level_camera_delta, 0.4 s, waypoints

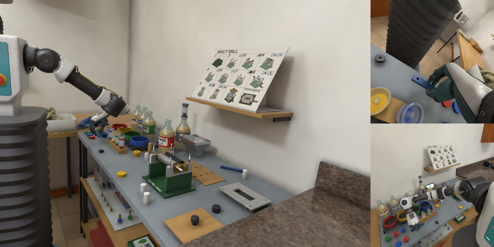R -504 407 1363, -2 100 -5, -84 -5 -55, 11, tips 15 33 125, 24 59 126, 7 59 126, -10 41 59, -21 40 54. Base. Camera 471, 2 22 98, 100 -8 0

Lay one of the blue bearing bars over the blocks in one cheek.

R492442558489537513489t502523492i498489496m499490496r500501497l500502497 B500500500
